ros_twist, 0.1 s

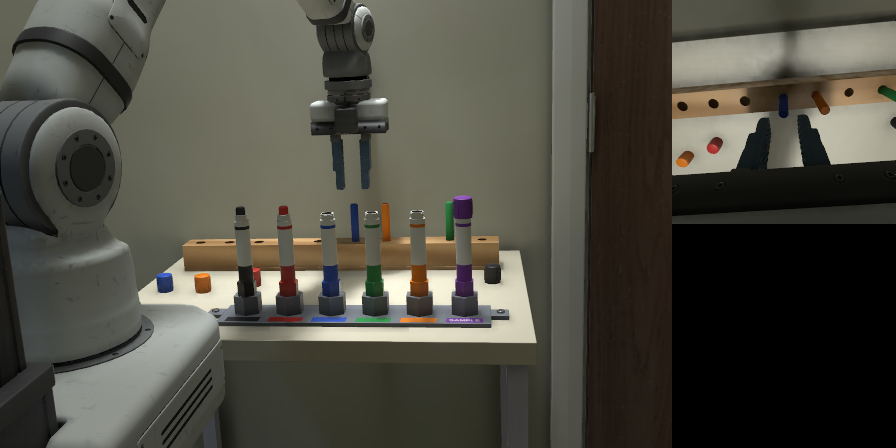R 617 -192 136, -1 0 -100, -1 -100 0, 27. Base. Camera -590 -374 353, 96 17 -23, 16 -99 -5

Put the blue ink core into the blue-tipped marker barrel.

twist: {linear: {x: 0.001, y: 0.000, z: -0.036}, angular: {x: 0.00, y: 0.00, z: 0.00}}
gripper: {position: 0.027}
cmd_vel: {linear: {x: 0.000, y: 0.000}, angular: {z: 0.00}}
